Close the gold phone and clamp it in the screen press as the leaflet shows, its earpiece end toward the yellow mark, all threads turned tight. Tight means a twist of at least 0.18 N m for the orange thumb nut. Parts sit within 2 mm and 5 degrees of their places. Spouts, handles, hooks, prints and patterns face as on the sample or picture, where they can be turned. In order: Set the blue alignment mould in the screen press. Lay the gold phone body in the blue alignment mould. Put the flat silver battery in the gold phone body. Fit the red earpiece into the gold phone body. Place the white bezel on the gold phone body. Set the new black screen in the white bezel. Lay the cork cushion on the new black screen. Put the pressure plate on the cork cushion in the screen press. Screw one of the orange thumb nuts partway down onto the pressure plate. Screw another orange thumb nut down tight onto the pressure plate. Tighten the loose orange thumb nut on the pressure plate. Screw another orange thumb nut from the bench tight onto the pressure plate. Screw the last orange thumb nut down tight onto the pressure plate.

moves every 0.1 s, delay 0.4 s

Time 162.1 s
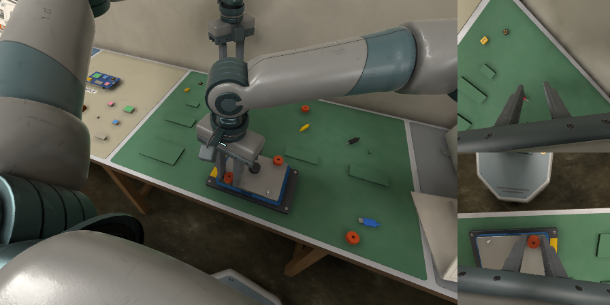C552 R502618318500600500403500524033e584533307 L503606412500600500586500551043e433527364

R500499499501424500500e501509501
R500500499500424500500
R501499499500437500500
R500499499500459500500
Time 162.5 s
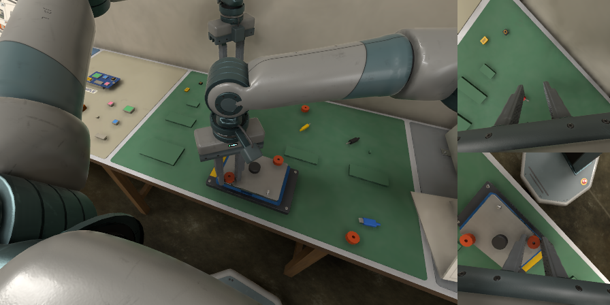C552 R502618318500600500412500453033e585536307 L503606412500600500586500551043e433527364

hold
hold
R500499498500499500485
R500499498500500500500
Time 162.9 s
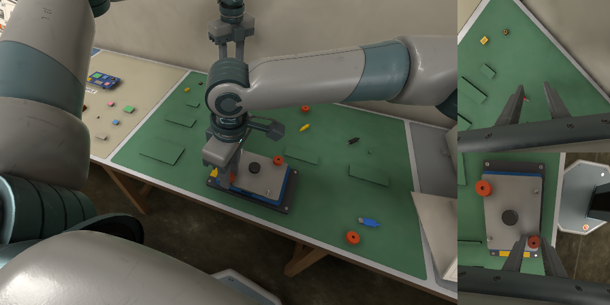C552 R502618318500600500467500405033e585539307 L503606412500600500586500551043e433527364

hold
hold
R501499499500512500500
R501499499500535500500e499497500
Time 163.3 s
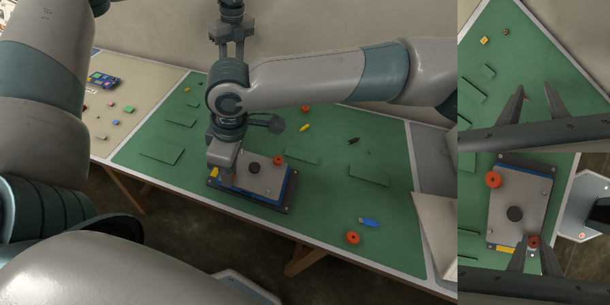C552 R501618318500600500470500405025e585539307 L503606412500600500586500551043e433527364

R501499499500556500500
R501499499500568500500e500492499
R500499498500573500500
R500499498500575500500
R500499498500575500500e499492499
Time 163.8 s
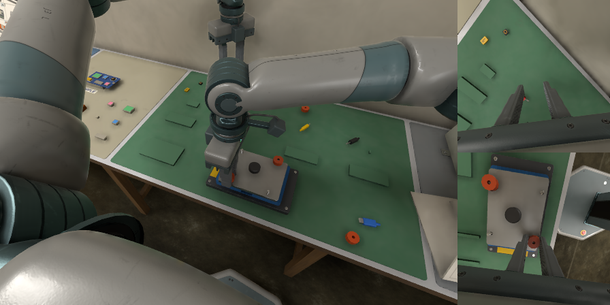C552 R502618318500600500444500417025e585538307 L503606412500600500586500551043e433527364

R500499498500575500500
R500499498500575500500
R500499498500575500500e498490499
R500499498500575500500
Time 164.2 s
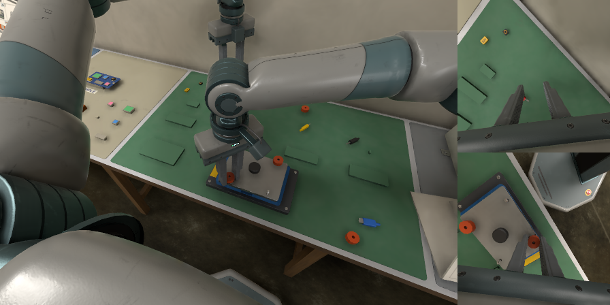C552 R502618318500600500401500484025e584535307 L502606412500600500586500551043e433527364

R500499498500576500500
R500499498500576500500e498488498
R499499498500576500500
R499499498500575500500
